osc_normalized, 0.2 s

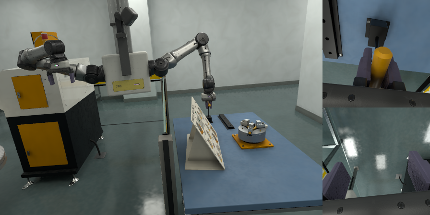R 364 -325 463, 0 0 -100, 0 -100 0, 94. L 53 565 123, 0 0 -100, -13 -99 0, 17. Base. Camera 1543 86 628, -95 8 -30, 11 99 -9

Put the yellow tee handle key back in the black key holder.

[0.000, 0.000, 0.000, 0.000, 0.000, 0.000, -1.00, 0.000, 0.000, -0.028, 0.000, 0.000, 0.000, 0.84, 0.000, 0.000, 0.000]
